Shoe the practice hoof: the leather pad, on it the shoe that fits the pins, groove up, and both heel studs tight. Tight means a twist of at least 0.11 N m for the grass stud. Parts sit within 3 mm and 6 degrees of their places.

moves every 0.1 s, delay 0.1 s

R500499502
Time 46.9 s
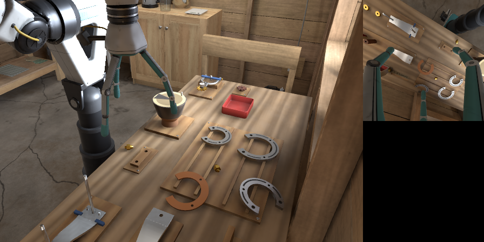C532 R472585394500600500547500589175t500404700i583548700m417548700e390492365

R500499501
R499498499
R497498496500500499500
R495497492500500498500
R493496488501499497500e479511495
R491495484501499497500e475513494
R489495480501499496500e470516494
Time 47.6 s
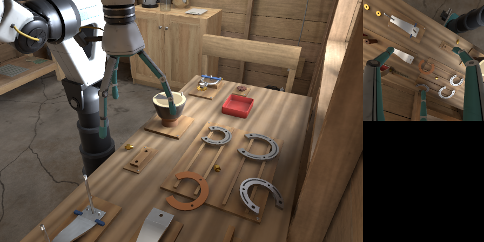C532 R471584392502600501546499589175t500404700i583548700m417548700e387494364

R488496477502498496500e466521492
R486497475503497495500e463526491
R484499474503496494500e460532490
R483501474504495493500e458538490
R483504476504494493500e459543490
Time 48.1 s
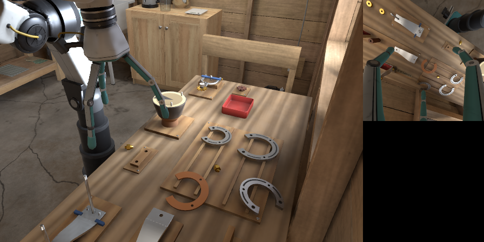C532 R467583383508600504543493590175t500404700i583548700m417548700e375501362

R484508478505492492500e461549490
R486512480505490492500e465554490
R490516484506488491500e468559490
R493520488506486491500e475563490
R499523492506484490500e483566490
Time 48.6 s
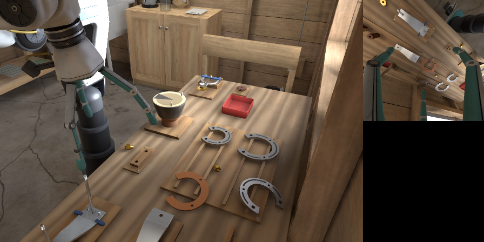C532 R461586374518598513532482593175t500404700i583548700m417548700e360519358

R505525497506482489500e492569490
R511527501506479489500e499567490
R517529506505477489500e507567490
R524530510504475489500e516561490
R530529515503474488500e524555491
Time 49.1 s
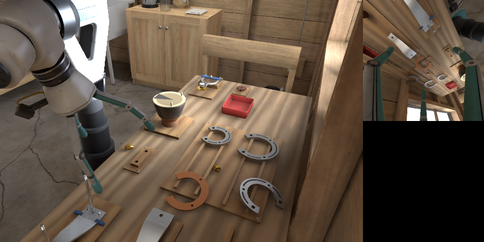C532 R463596373527593527505471596175t500404700i583548700m417548700e357544354

R535527521501472488500e533546491
R539526526500469488500e538539491
R541524531498467488500e544535492
R543522535497466488500e549529493
R544519539496465489500e554522493
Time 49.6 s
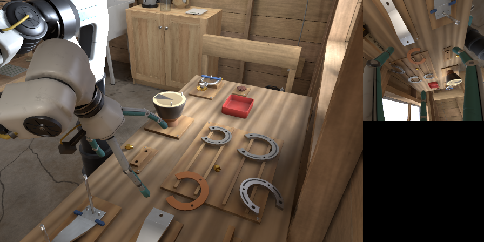C532 R476607381528588540465471589175t500404700i583548700m417548700e370564351

R544516541494464489500e557514494
R543514542492463489500e559506495
R541511542491463490500e560499497
R538509541489463491500e561494499
R535507539488463492500e560488501
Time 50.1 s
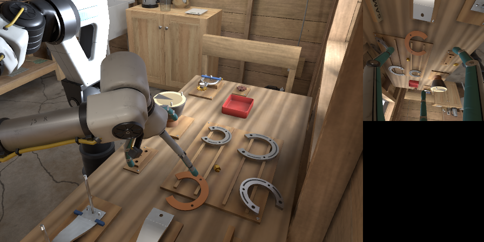C532 R493614396519587545424485563175t500404700i583548700m417548700e393570348

R532506535486464492500e558482503
R529504531486465493500e555477505
R526503526485467494500e552473507
R523502521484469495500e547470508
R521501516484471496500e542469509
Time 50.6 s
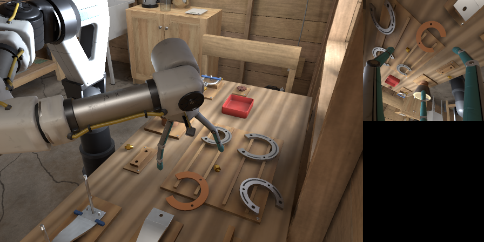C532 R504617408508593536402500521175t500404700i583548700m417548700e417564350

R518500511484473497500e538467510
R516499507485476498500e534468511
R514499503485478499500e528468510
R512498500486481499500e525469511
R510497498487483499500e521474510
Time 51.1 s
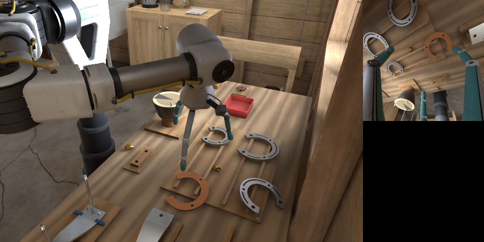C532 R511618411502598518401505485175t500404700i583548700m417548700e433551354

R509496497489485500500e517475509
R507497496490488500500e514481507
R506496497492490500500e510482507
R504496498494493500500
R502498499496495500500
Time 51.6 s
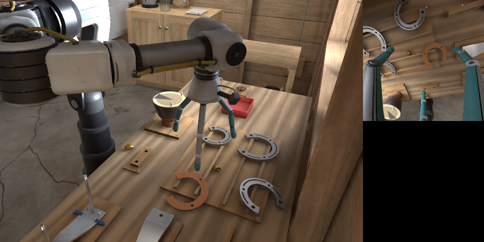C532 R515618409500600504406501465175t500404700i583548700m417548700e441542358

hold
hold
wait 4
R499498503
hold
hold
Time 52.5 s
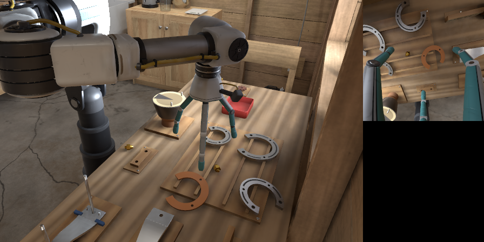C532 R516618408500600500408500461175t500404700i583548700m417548700e442540359

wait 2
R500498502500499500500
R499499501500497500500t500503500i498499500m502499500
R499499501501492499500t500508500i493496500m507496500
R499501500501488499500t500512500i490494500m510494500
R498504499502484499500t500511500i490495500m510495500
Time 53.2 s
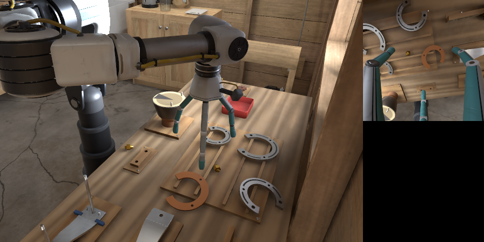C532 R515617408500600501409500458172t500408700i580546700m420546700e442540359

R498506498502482498500t500511500i491495500m509495500
R498509498503481498500t500511500i491495500m510495500
R498511499503480498500t500511500i491494500m509494500
R499513500503480498500t500511500i491494500m509494500
R499514500502479498500t500511500i491494500m509494500
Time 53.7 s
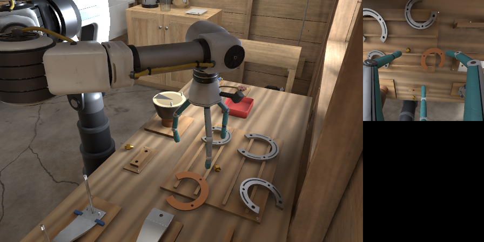C532 R515620407502600504421504439134t500427700i564537700m437537700e439543357

R499514499502479497500t500511500i490495500m510495500
R499515499502479497500t500511500i490495500m510495500
R499515499502480497500t500511500i490495500m510495500
R499515500502480497500t500511500i490494500m510494500
R499515500502480497500t500512500i490494500m510494500
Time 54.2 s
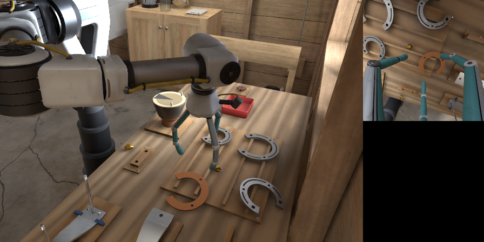C532 R515626407503600508441508419099t500445700i549528700m451528700e437547356

R499514500502480496500t500512500i490494500m510494500
R498514500502480496500t500512500i490494500m510494500e491508496
R498515500502479496500t500512500i490494500m510494500
R499514500502479496500t500512500i489494500m511494500
R499515500502479496500t500506500i490494500m510494500
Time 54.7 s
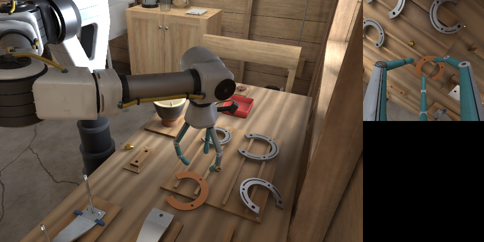C532 R515632406505599512465513407061t500465700i533519700m467519700e434551354

R499514500502480496500t500505500i495497500m505497500
R499515501501480496500t500503499i498499499m502499499
R500514501501480495500t500508498i493496498m507496498
R500515502501480495500t500501500i498499500m501499500
R500515502501482495500t500498501
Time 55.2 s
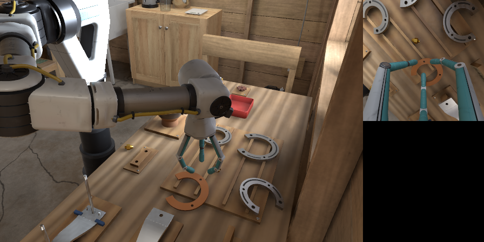C532 R515638406507599516493516402039t500476699i523513699m477513699e432555354

R500514503501485496500
R500513503501489497500i501501500
R500509503
R500506502
R499503502500499500500
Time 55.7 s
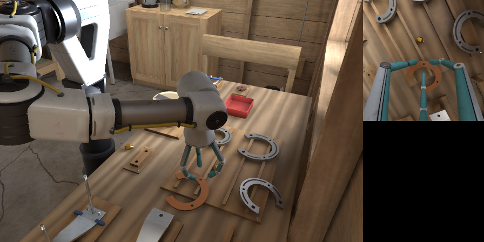C532 R515644407509598519513518402039t500474700i522513699m477513700e431558353

hold
hold
hold
R500500501
R500502502
R501506502
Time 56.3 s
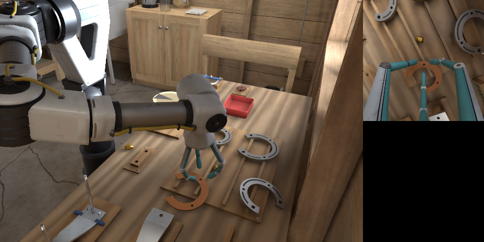C532 R515645407508598519514518403039t500474700i523513699m477513700e431559354

R501509503
R501512503500499500500
R501513504
R500511504
R500509503
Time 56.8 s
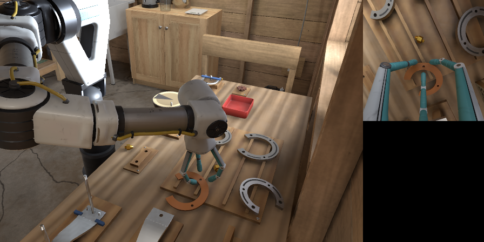C532 R516649408508598519514518403039t500474700i523513699m477513700e432561354

hold
hold
hold
R500499502t500503500i498498500m503499500
Rt500509500i493496500m507496500
Rt500513500i490494500m511494500
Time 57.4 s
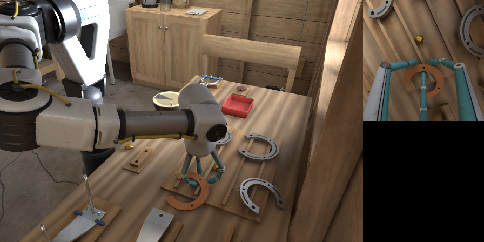C532 R516651408508598519514518403039t500474700i522513699m478513700e432562354

Rt500502500i499499500m501499500
Rt500504498i495497498m507496497
Rt500509496i488494495m514491494
Rt500513495i483491494m518489493
R499498501i485493495
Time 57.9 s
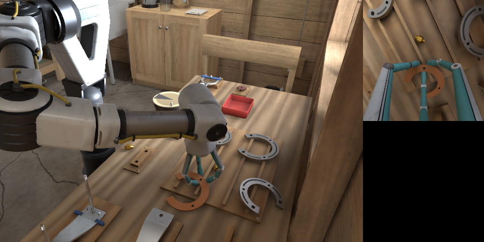C532 R516651408508598519514518403023t500483699i516508699m483510699e433562354

R499496501t500508497i490497496m515490494
R499491501t500505499i493500498m512491496
R500486501m513491495
R500480501m513490495
R500476502m513491495
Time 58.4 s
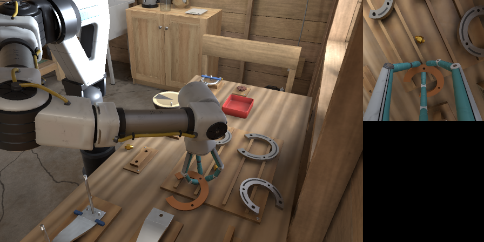C532 R516649408508598519514518403022t500483698i514507698m483510699e432561354

R499477502
R499481502e498490498
hold
Ri492500498m513491495
hold
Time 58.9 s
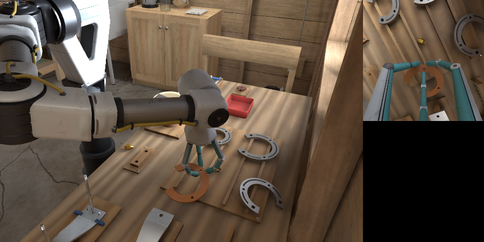C532 R516642408508598519514518403022t500483699i514507698m483510699e432558354

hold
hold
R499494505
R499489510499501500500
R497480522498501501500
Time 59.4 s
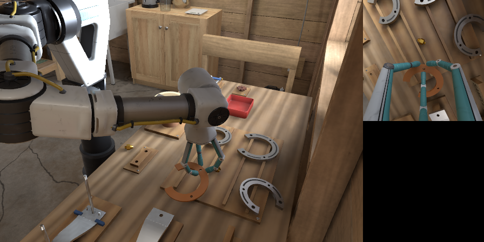C532 R515641409508598519514518403022t500483699i514508698m483510699e432557354

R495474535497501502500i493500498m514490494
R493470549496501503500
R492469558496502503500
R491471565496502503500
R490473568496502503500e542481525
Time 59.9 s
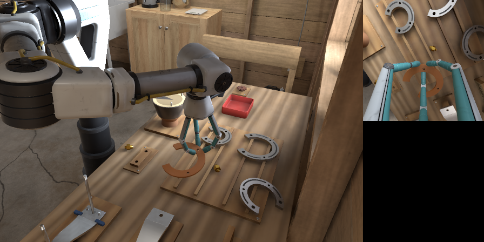C532 R513631423506599515512514402022t500483699i514508698m483510699e439552357

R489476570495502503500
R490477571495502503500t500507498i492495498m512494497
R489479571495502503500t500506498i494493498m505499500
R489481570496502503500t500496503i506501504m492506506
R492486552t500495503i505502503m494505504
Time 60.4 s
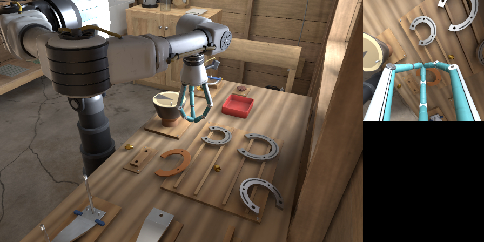C532 R510623449502600509509509401000t500491696i506503696m496501695e457545368

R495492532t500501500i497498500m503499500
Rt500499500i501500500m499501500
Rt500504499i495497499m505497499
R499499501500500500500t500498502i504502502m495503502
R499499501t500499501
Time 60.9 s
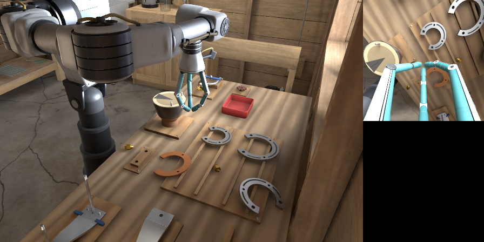C532 R508620460501600507508507401005t500489698i507504698m494504698e465542377

Rt500498501
Rt500496500i504503500m496503500
Rt500491500i508505500m492505500
Rt500487500i512507500m488507500
Ri509505500
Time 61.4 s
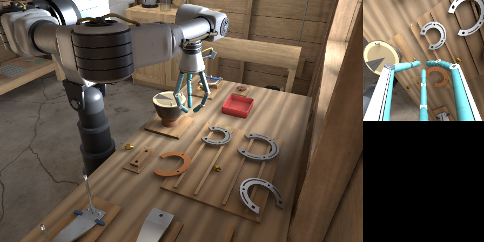C532 R508620460501600507508507401024t500481700i516509699m484509699e465542377

Ri505503500
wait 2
R498499499499499499500
R495500494498498498500
R491506487497496497500
R487514480496494496500
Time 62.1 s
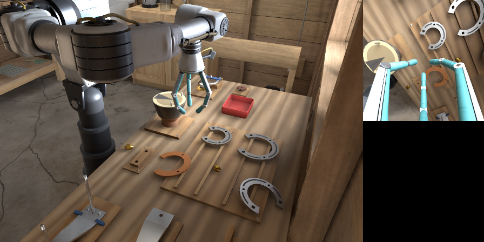C532 R508620459502600506509506401040t500474700i523513700m477514699e465542376

R484527474494492494500
R483538470493490493500
R484547471492489493500
R486551474492490493500
R490549479492491494500
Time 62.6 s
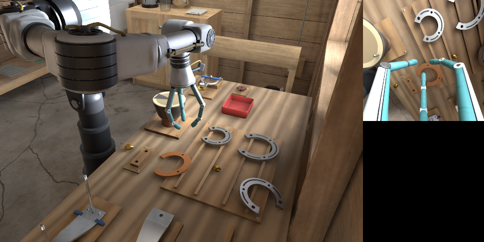C532 R503631449509600500519498402040t500474700i523513700m477514699e459545370

R494542485494493495500
R496531491496495497500
R499520496497497498500
hold
hold
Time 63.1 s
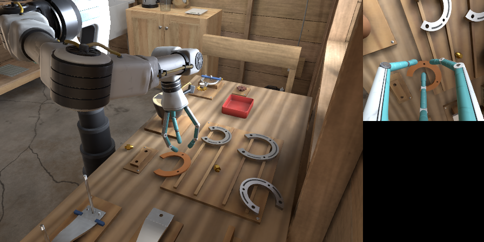C532 R501646442515599494528490404040t500474700i523513700m477514699e456552368

hold
R499499501500500500500
hold
hold
R499501502500498500500
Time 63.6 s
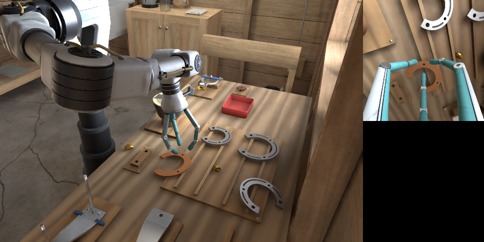C532 R501647441516599493528489405040t500474700i523513700m477514699e457552368

R499503502499496500500
R498507503499492501500e500501500
R498511503499489501500e500501500
R498513503499490501500
R499514502499492501500
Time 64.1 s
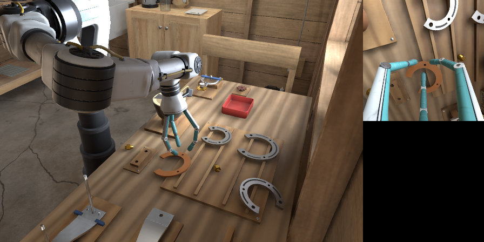C532 R500649442515599493535488407040t500474700i523513700m477514699e457552368

R500512502
R500509501
R500505502
hold
hold
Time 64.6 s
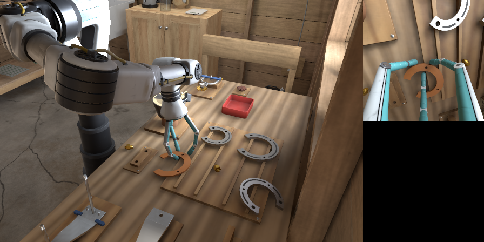C532 R500654442515599493541488410040t500474700i523513700m477514699e458554369

Rt500503500i497499500m502499500
R500499501t500509500i493496500m507496500
Rt500512500i490494500m510494500
Rt500506500i491494500m510494500
Rt500499500i495497500m499500500
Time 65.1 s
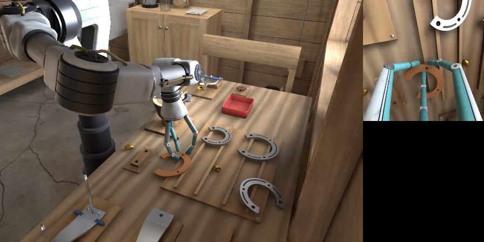C532 R500654442515599494541488410025t500482700i516509700m482511700e458554369

Rt500505498i495498498m506496497
Rt500512496i489495495m513493495
Rt500516495i484492493m520489493
Ri484492493m521488492
Ri487496495m519486492
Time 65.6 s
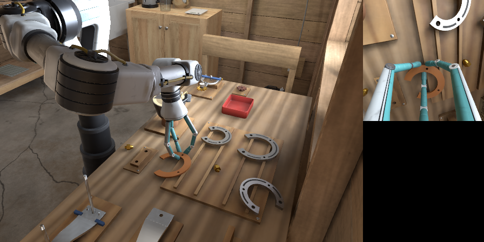C532 R500654442515599493541488410018t500486698i511504698m482512700e458554369

R500497501i488499497m518486493
R500492501i488500497
R500486501m518485493
R499480502
R499476502t500510497i488500497m519484492
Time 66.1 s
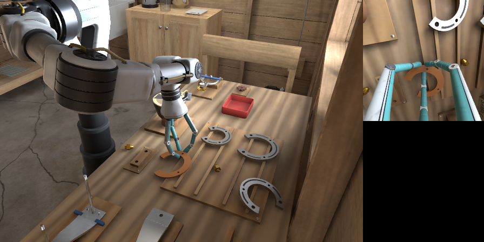C532 R500652442515599494541488410018t500487698i510505698m481512700e458553369

R499477501
R500482501
R500488501t499510497i489501497
hold
hold
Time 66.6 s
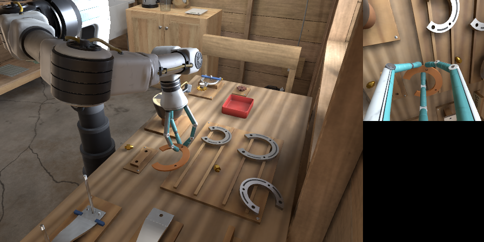C532 R500645442515599494541488410018t500487698i509506698m480511700e457549368

Rt499507498i493501498m519487492
Rt499504499i496503500m517489494
Rt499504499
Rt499505499i495502499
R500494501t499505498m518488493
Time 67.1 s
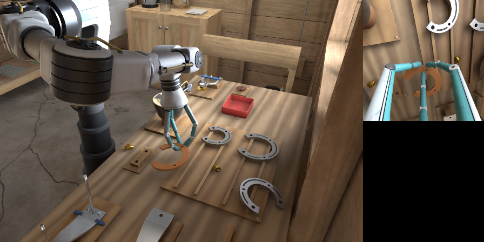C532 R500645442515599494541488410020t500487698i510507699m479511700e457549368

R501487502500501501500
R502474506500502502500
R503463512500503503500
R504455525500504504500
R504452538500504505500
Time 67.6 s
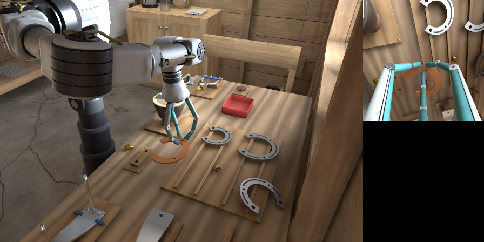C532 R501637444513599494539489409019t500487698i510507698m480511700e457546369

R503455551500504506500t499505499m518489493e533477535
R502460559500504506500e537478543
R501467565500505506500
R500472569500505506500
R499477571500505506500
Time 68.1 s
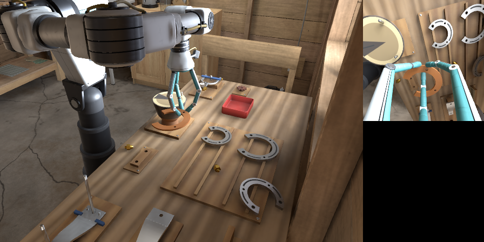C532 R502621463505600493535492407019t500487698i510507698m480511700e470537383

R499482572500505506500
R499488572500504506500
R499495570501504505500
R499503562501504505500
R499510551
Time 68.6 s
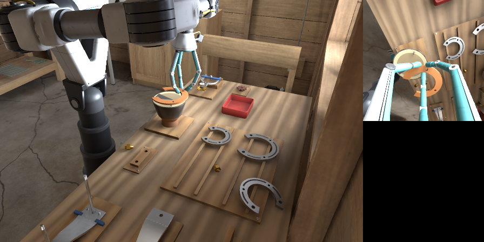C532 R501616490496600493530494405019t500487698i510507698m480511700e484536407

R499513535500503503500
R499513521
R499508511
R499504505
hold
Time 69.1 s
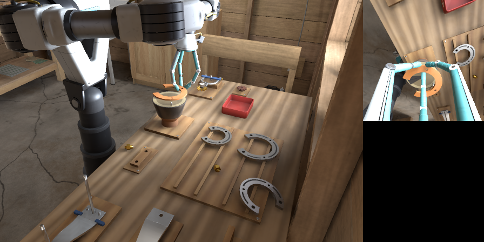C532 R501621502493600493527495404019t500487698i510507698m480511700e488539420

Rt499505498m518490493
hold
hold
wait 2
R499499500
hold
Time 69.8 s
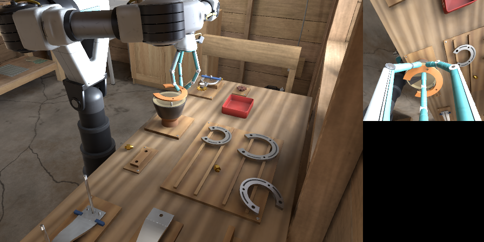C532 R501621502493600493527496404019t500487698i510507698m481512700e488540420

hold
R499500500
R499500501500501499500
R498501501499502498500
R498501501499503497500
R497502501499503497500
R498504501499502497500
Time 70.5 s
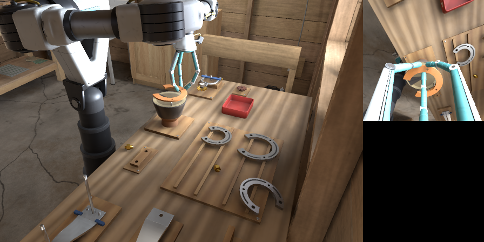C532 R501621501495600493525495403019t500487698i510507698m481512700e488539420

R498506501499502498500
R499509501
R499510502
R499510501t499504499m517488493
R499509501
